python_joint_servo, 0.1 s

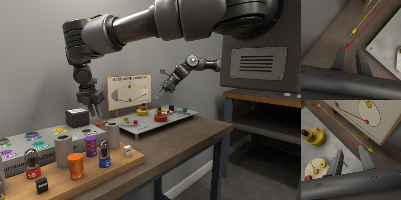R joints 62 32 -65 88 -51 -14 -110, 646 -98 96, 40 59 -70, 83 -56 0, 36. L joints 80 30 -87 56 -67 7 -126, 680 267 63, 16 -32 -93, -88 -48 1, 25. Torso joints 775. Base. Camera -110 659 309, 71 -67 -21, -68 -73 0
right.servo_j([1.080, 0.555, -1.136, 1.535, -0.892, -0.247, -1.916])
right.gripper.move(0.036)
left.servo_j([1.394, 0.526, -1.519, 0.976, -1.162, 0.120, -2.203])
left.gripper.move(0.025)
torso.move(0.775)
base.move(0.000, 0.000, 0.000)

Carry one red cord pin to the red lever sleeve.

right.servo_j([1.079, 0.563, -1.137, 1.530, -0.892, -0.257, -1.911])
left.servo_j([1.399, 0.476, -1.560, 0.888, -1.166, 0.132, -2.242])
